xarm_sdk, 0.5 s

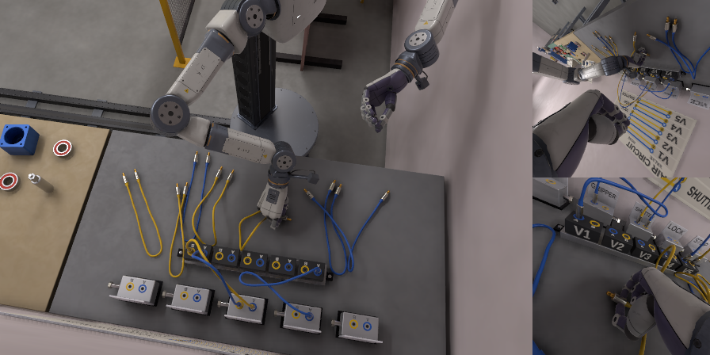R 450 -505 -1, 20 2 -98, 25 -97 3, 2, tips 18 34 106, 18 58 108, 7 45 63, -10 42 56, -22 41 51. L 539 -250 332, 54 -84 4, 72 48 50, 0, tips 14 -46 122, 22 -51 126, 4 -49 125, -13 -51 122, -28 -53 109. Base. Camera 658 -797 1184, -26 29 -92, 76 65 -1
right.set_servo_cartesian([449.7, -505.0, -0.9, 178.3, -11.2, 14.9])
right.set_gripper_position(19)
right.move_thumb(17.5, 34.3, 106.0)
right.move_index(18.3, 57.9, 107.9)
right.move_middle(6.6, 45.0, 62.6)
right.move_ring(-10.1, 41.8, 56.5)
right.move_little(-21.8, 41.4, 51.0)
left.set_servo_cartesian([539.3, -249.8, 331.7, 86.0, 59.6, 29.0])
left.set_gripper_position(0)
left.move_thumb(14.4, -46.2, 122.4)
left.move_index(22.1, -51.0, 125.8)
left.move_middle(3.7, -48.7, 124.5)
left.move_ring(-12.5, -51.0, 121.9)
left.move_little(-27.6, -53.1, 109.2)
base.move(0.0, 0.0, 0.0)

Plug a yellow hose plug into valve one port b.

right.set_servo_cartesian([448.9, -505.5, -5.2, 178.3, -11.2, 14.9])
right.set_gripper_position(118)
right.move_thumb(17.7, 26.3, 106.7)
right.move_index(17.3, 67.1, 107.4)
right.move_middle(6.6, 43.3, 74.0)
right.move_ring(-10.1, 40.5, 64.8)
right.move_little(-21.4, 39.8, 57.2)
left.set_servo_cartesian([539.1, -249.7, 331.8, 86.0, 59.6, 29.0])
left.set_gripper_position(5)
left.move_thumb(18.7, -67.9, 111.5)
left.move_index(19.3, -34.7, 118.6)
left.move_middle(4.9, -43.6, 121.8)
left.move_ring(-12.5, -51.9, 121.9)
left.move_little(-27.5, -53.1, 109.2)
